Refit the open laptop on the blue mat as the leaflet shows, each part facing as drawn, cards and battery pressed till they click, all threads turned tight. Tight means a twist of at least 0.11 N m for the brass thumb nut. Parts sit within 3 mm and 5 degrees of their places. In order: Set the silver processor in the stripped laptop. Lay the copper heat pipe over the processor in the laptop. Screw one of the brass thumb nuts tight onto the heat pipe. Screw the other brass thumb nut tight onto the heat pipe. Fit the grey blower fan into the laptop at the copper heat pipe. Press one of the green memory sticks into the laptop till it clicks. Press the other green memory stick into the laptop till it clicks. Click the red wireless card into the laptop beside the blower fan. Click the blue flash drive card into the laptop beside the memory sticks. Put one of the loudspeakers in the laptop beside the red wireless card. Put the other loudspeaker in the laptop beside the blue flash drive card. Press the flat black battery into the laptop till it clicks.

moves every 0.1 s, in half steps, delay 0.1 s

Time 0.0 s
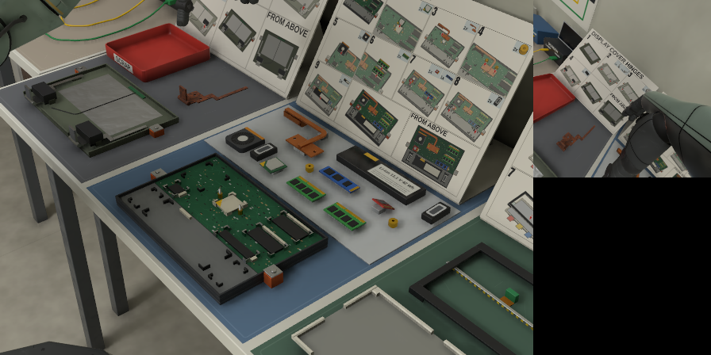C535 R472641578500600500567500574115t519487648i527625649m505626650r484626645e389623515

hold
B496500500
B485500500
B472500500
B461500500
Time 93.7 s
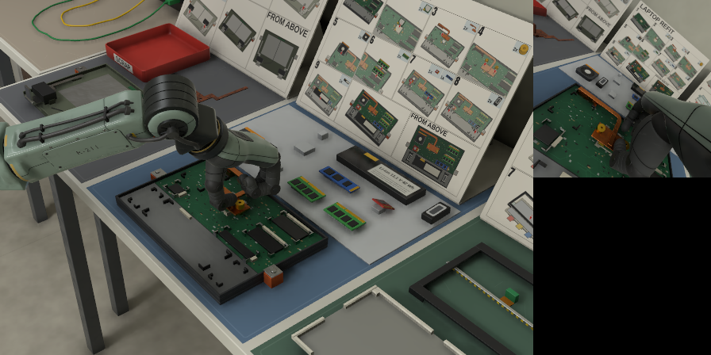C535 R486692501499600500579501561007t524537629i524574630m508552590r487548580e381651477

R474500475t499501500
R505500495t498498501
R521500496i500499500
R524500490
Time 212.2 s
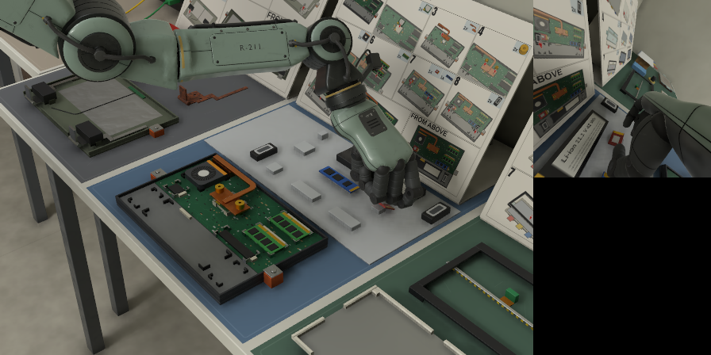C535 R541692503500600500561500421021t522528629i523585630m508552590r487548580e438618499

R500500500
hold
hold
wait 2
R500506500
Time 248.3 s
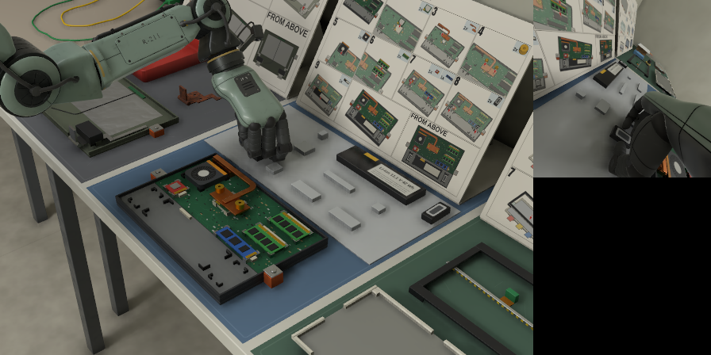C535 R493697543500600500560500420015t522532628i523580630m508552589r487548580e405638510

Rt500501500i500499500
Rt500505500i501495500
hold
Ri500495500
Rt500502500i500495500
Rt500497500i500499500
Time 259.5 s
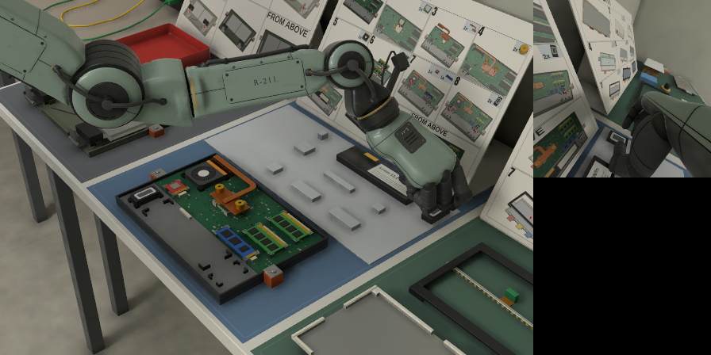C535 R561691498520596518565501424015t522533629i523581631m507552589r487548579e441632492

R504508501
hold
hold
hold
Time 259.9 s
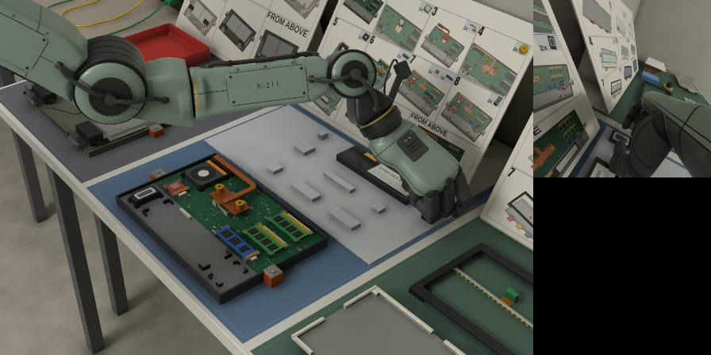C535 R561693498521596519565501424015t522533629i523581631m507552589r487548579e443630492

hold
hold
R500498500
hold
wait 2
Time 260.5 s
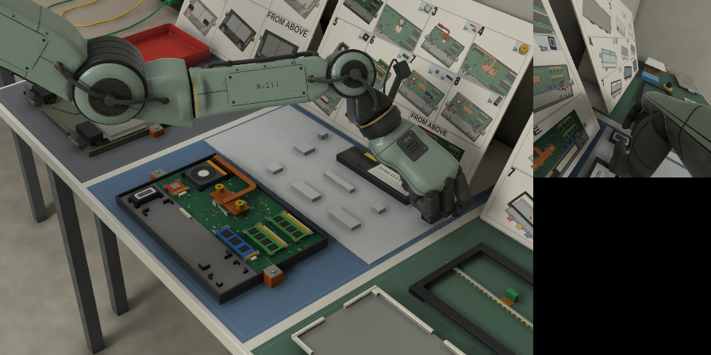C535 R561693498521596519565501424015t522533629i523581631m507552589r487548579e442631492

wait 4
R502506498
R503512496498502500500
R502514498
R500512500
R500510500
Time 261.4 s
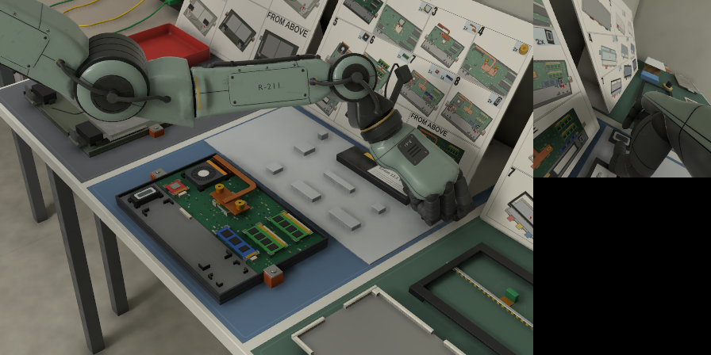C535 R562695498521596518564500424015t522533629i523581631m507552589r487548579e443629492

R500508500
hold
hold
Rt500502500i500498500
Rt500506500i500495500
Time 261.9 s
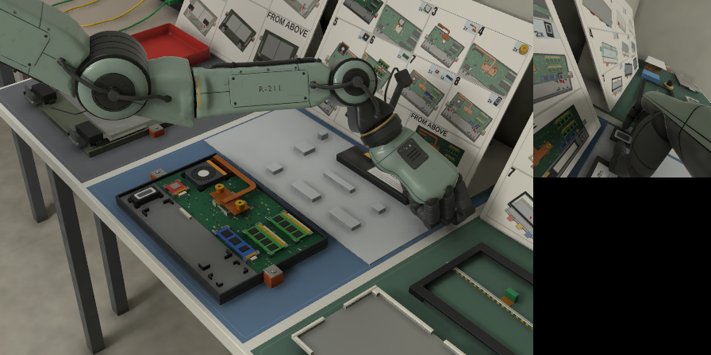C535 R562696498521596518564500424015t522533629i523581631m507552589r487548579e444629492

Ri500495500
Rt500504499i501495499
Ri501495500
Ri500495500
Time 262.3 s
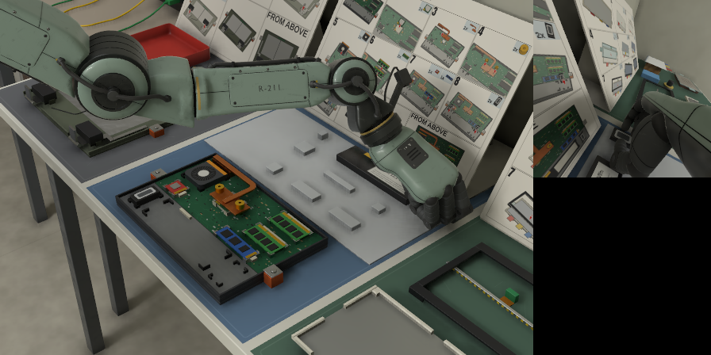C535 R562696498521596518565500424007t523537629i524575631m507552589r487548579e444629492

Rt499502500i500495500
Rt500500499i500498499
Rt500504498i501496497m500500497r500500498
Rt501507496i502493495m501500496r500500496
Rt501508497m501500496
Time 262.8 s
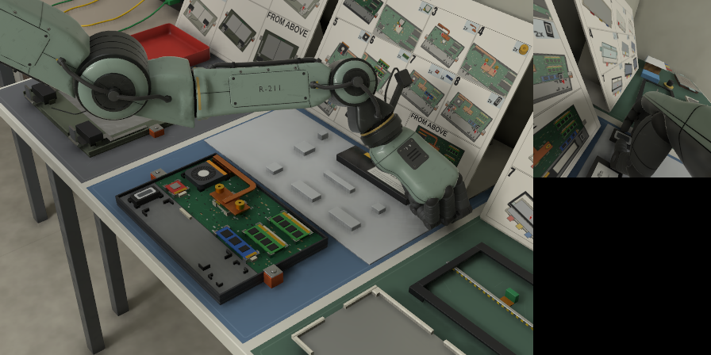C535 R562696498521596518564500424006t522537629i524572630m508552587r487548578e444629492

Rt501509496i501491496m500500496r500500497
Rm500500496r500500497
Rm500500496r500500497
Rm500500496r500501497
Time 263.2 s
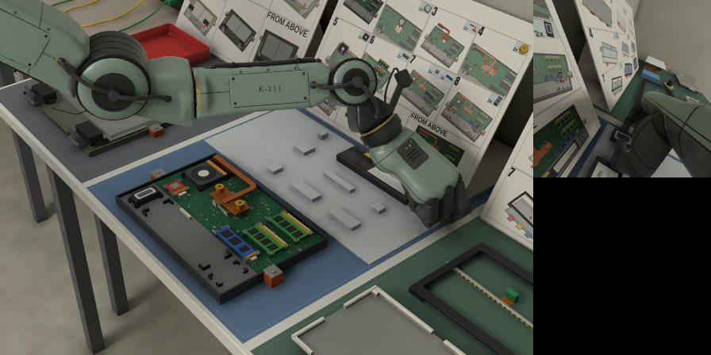C535 R562696498521596518564500424006t523537628i524573631m508552581r487549573e444629492

R500498500m500500496r500501497
R494482497
R489466494m500501498r500501497
R472468489
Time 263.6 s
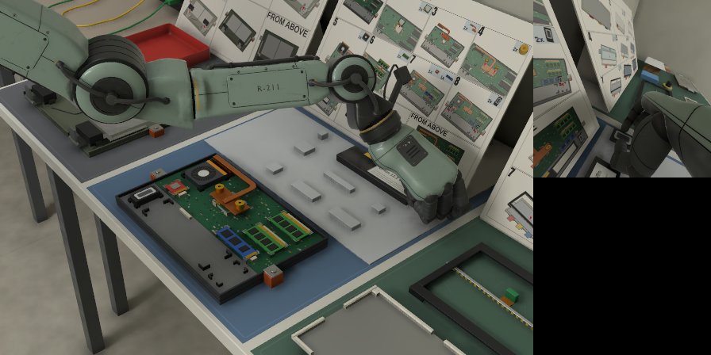C535 R561694497521596517564500424006t523537629i524572631m508552578r487550570e443630492

R453478481m500502498
R440486474r499502499
R432492471
R425498467500502502500
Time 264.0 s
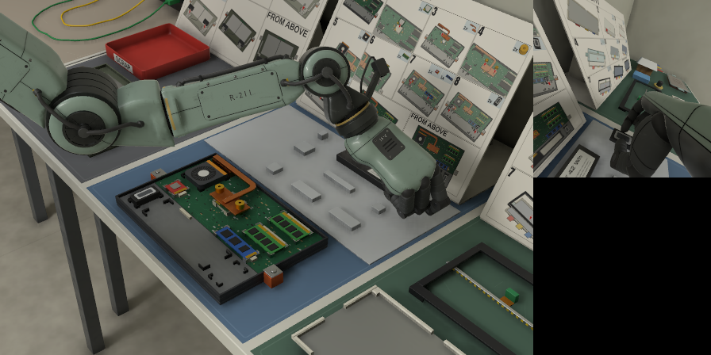C535 R551689493522596518564499423007t523537629i524572631m508554576r486552568e433641489

R417502464
R413502463
R409502463
R409502463500502500500
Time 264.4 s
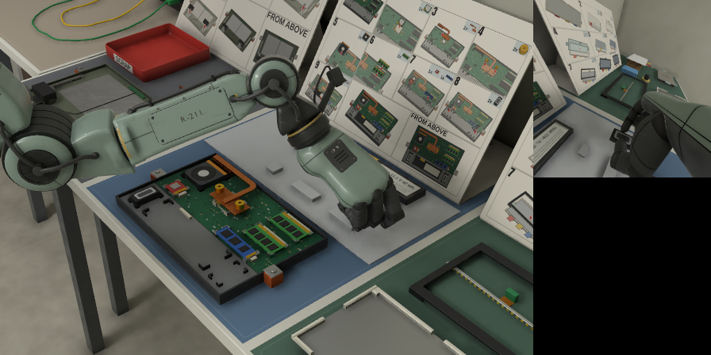C535 R532689485522596517564500423007t523537629i524572631m508554576r486552568e416653484

R412502461
R412502461500502502500
R410502461
R410502461
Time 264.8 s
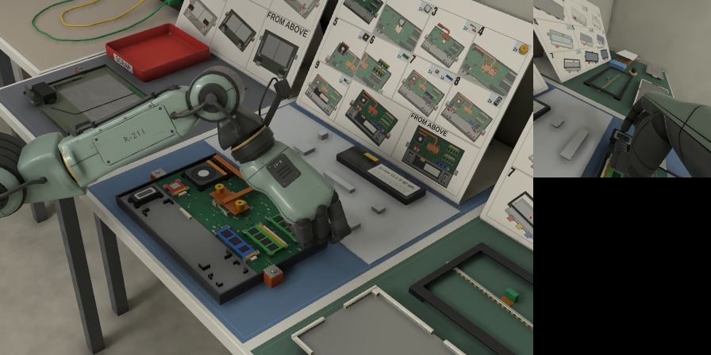C535 R513689476522596517562499422007t523537629i524572631m508554576r486552568e398662480

R411502463500502502500
R411502463
R415504464
R423506465
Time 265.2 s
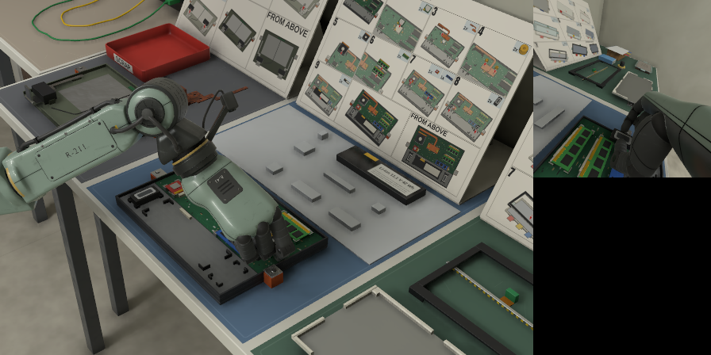C535 R493689468522596517562499421007t523537629i524572631m508554576r486552568e380666477

R440510474500502502500
R459514482
R479510490
hold
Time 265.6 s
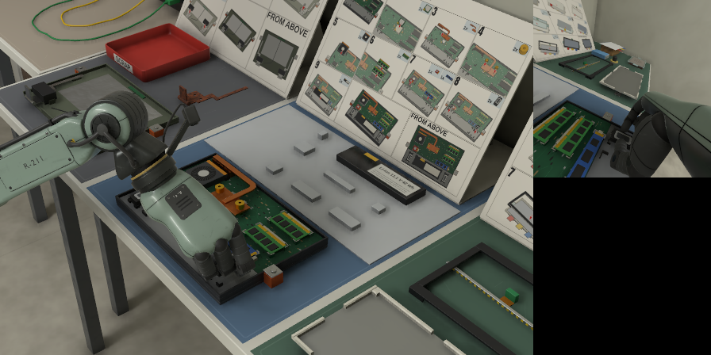C535 R481691462522596517561500421007t523537629i524572631m508554576r486552568e367667477

R500502500
hold
hold
hold
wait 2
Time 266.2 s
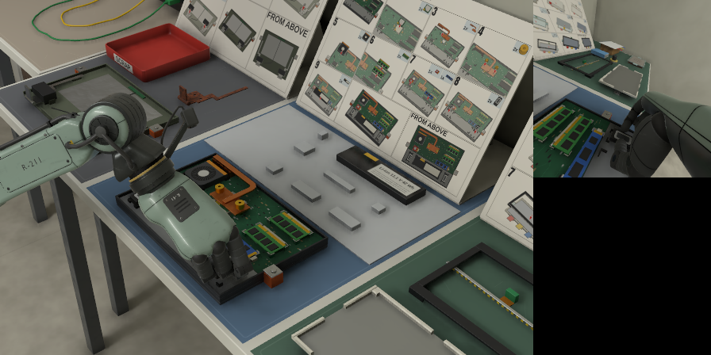C535 R481691462521596516561500421007t523537629i524572631m508554576r486552568e366667477

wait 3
R502500498500498500500
R506504499
R504510499
R502512500
R500508500
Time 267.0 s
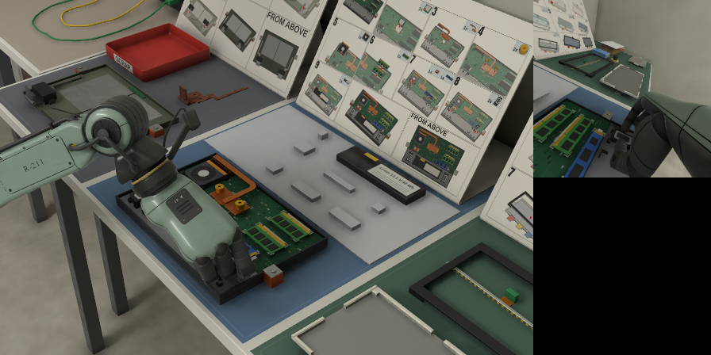C535 R482692462521596517562500421007t523537629i524572631m508554576r486552568e366667477

R500504500t500507497i501493497
Rt500502499i500498499
Rt500499500i500501500
hold
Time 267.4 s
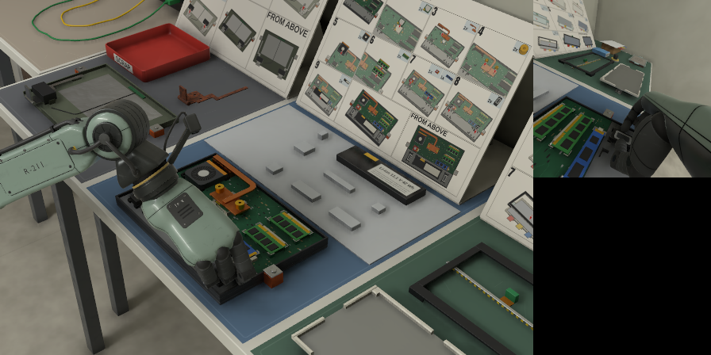C535 R482694462521596517562500421007t523537629i524572631m508554576r486552568e366667477

Rt500498500i500501500
Rt500497500i499505500m500499505r500498504
Ri499505500m500499507r500499506
Rt500499500m500500507r500499506
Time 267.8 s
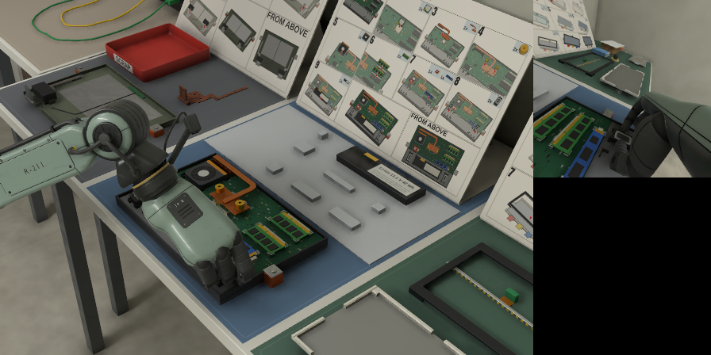C535 R482694462521596517562500421011t522535628i524575631m508554577r486552569e366667477

Rm500500507r501499506
Rt500501500m500499506r501498505
Rm500499505r500498505
Rr500499503
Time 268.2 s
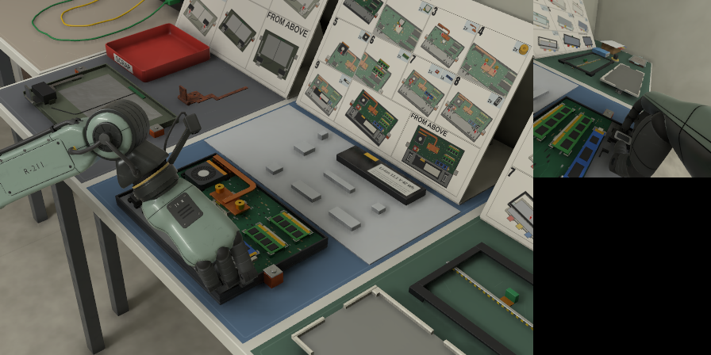C535 R482694462521596517562500421013t522534628i523578631m508553587r487549577e366667477

hold
hold
R500494500
R500486502500498500500
R510476510498492500500
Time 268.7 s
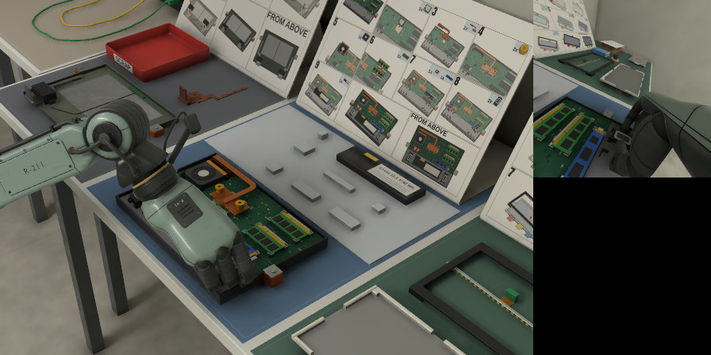C535 R482693462521596517562500421012t522534628i523578631m508552589r487548580e366667477

R521470520498486500500
R524468525498482500500
R522470523498484502500
R514480513498490500500
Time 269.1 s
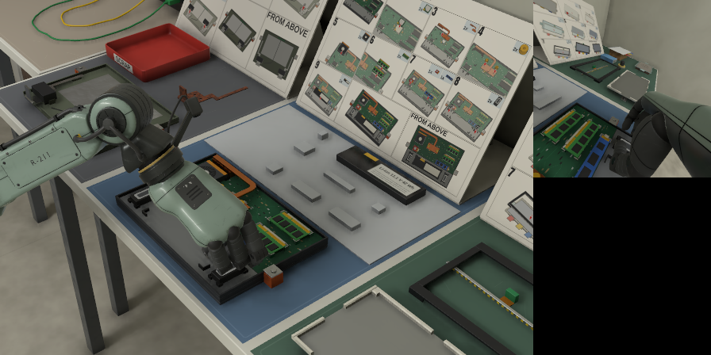C535 R485687466520596517569499428012t522534628i523578631m508552589r487548580e370667477

hold
R500500500500500500500
hold
hold
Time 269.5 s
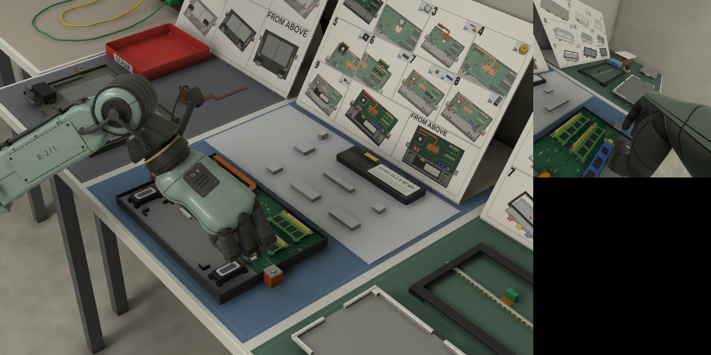C535 R487685467519597517572498431012t522534628i523578631m508552589r487548580e373667477

Rt500497505i500504505m499500505
Rt500485515i499518516m499503523
Rt501467520i501534519m498527549
Rt498462513i508539510m500564552
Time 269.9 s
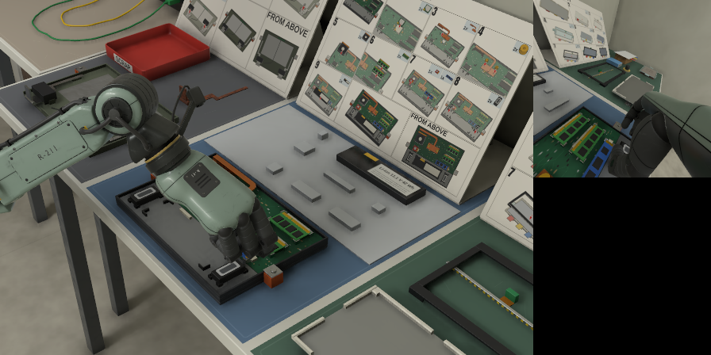C535 R487685467519597517572498430042t523517645i522599648m507557618r487548580e373667477

Rt499470503i506522502m501561532
Rt497485498i506507499m502539510
Ri502504499m501518500
Ri502504499
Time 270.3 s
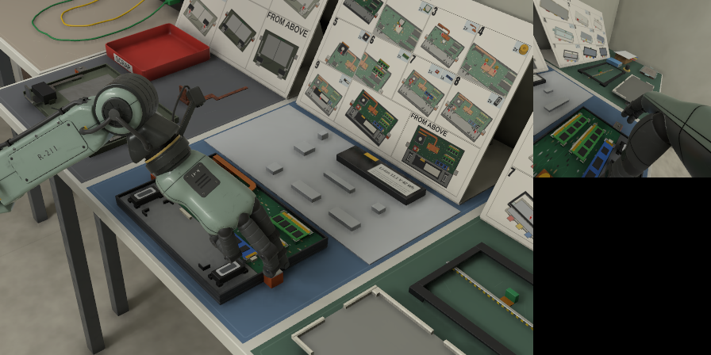C535 R487685467519597517572498430112t520488648i530621650m508618651r487548580e373667477

hold
hold
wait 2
R515494517500490502500t500508501i500494501m500497500
R534490533497478504500t500511501i500490501m500493500
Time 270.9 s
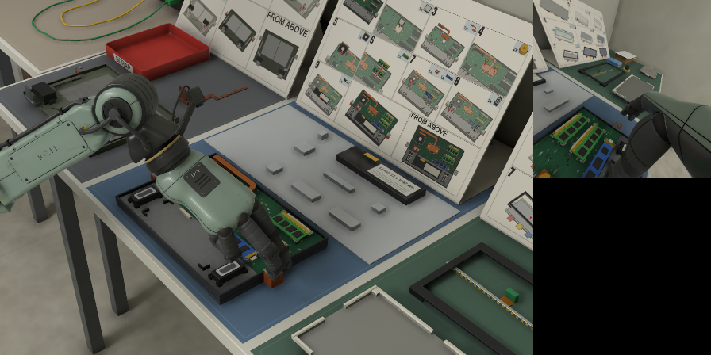C535 R487685468519597517572498431115t519488647i531625649m508625650r487548580e375667477

R547492543495468503500t500513501i500489501m500490500
R552496550495464503500t500511500i500490500m500489500
R555498555493460503500t500511500i500490500m500489500
R558498560493458503500t500511500i500489500m500490500
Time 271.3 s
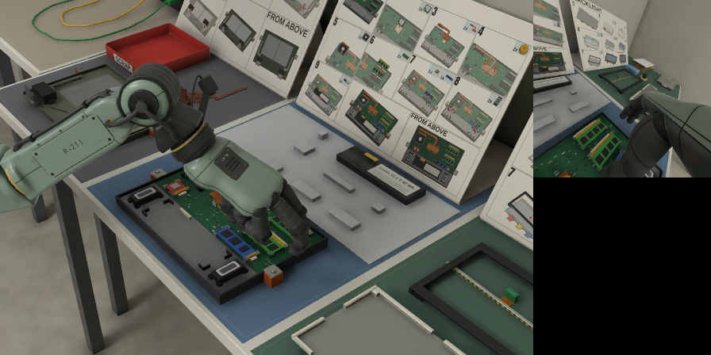C535 R496683477513598517585498448092t520502649i531612650m508615650r487548580e383666477

R560498560493456503500t500511500i500489500m500490500
R560498560494456501500t500511500i500490500m500490500
R560500560494456501500t500503500i500490500m500489500
R560500560494456501500t500502500i500495500m500495500
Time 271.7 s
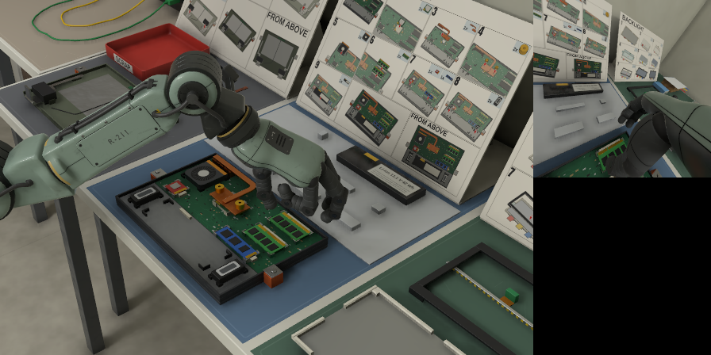C535 R509683490505599515598499479065t519516649i531598650m508601650r487548580e397662479

R560498560494456499500t500502500i500496500m501495500
R558498560494458497500t500503500m501496500
R558500562493458497500t500501500m500499500
R560500562493456497500t500505499i500497499m500497499r500500499
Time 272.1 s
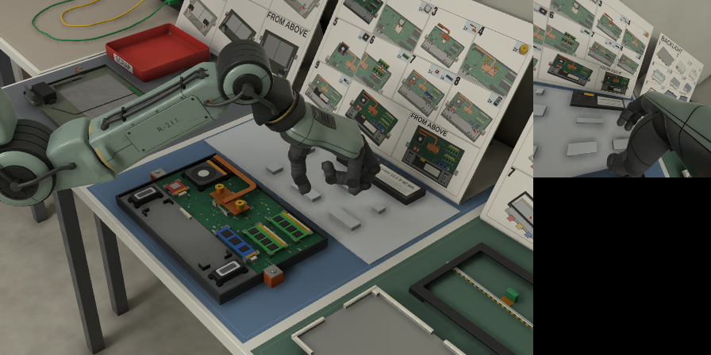C535 R521683503500600510599499512054t520519649i531592650m508593650r487548580e411656481

R558500560494456497500t500499500i500500499m499500500r499500500
R554502557494460497500t500504500i500498500m500497500r500500499
R551504552495464495500t500499501i500502501m500500501r500500501
R546508547497466495500
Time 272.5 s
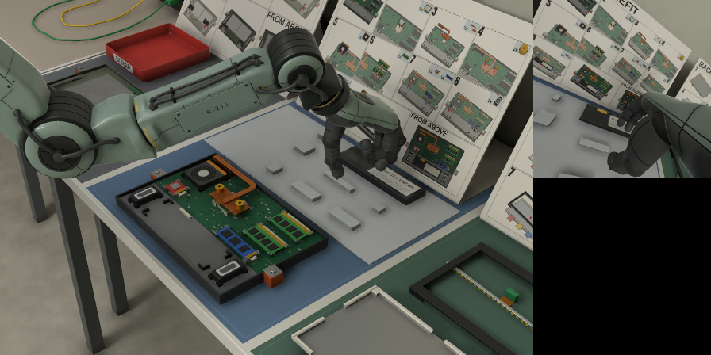C535 R534683516499600504590500543051t520521648i531590649m508592649r486548579e426646485

R536514537497474495500t500499500m500501500
R524518525499484496500
R512514512500492498500
hold
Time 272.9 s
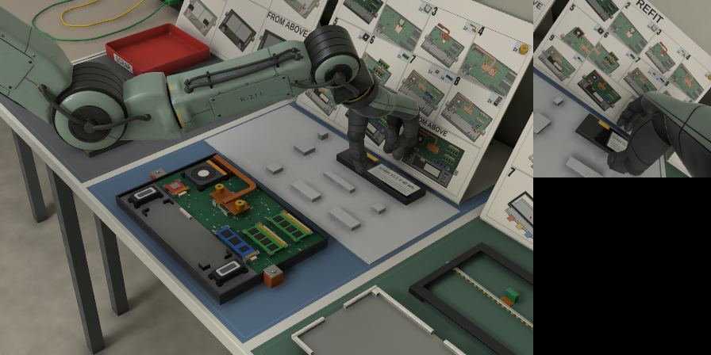C535 R542686525500600501580499561052t520521649i531592650m508592650r486548580e436638488

hold
hold
hold
hold
